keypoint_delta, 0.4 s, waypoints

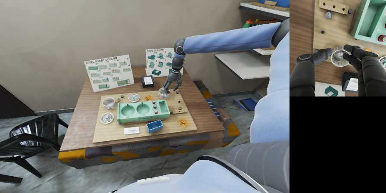R 221 641 674, 0 100 0, -96 0 -28, 33, tips 0 -28 176, 15 27 178, -15 27 178. Base. Head -18 47. Camera 1592, 0 73 68, 100 0 0

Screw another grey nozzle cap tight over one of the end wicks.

R559511558487500523513500478t500500500i500500500m500500500 B500500500
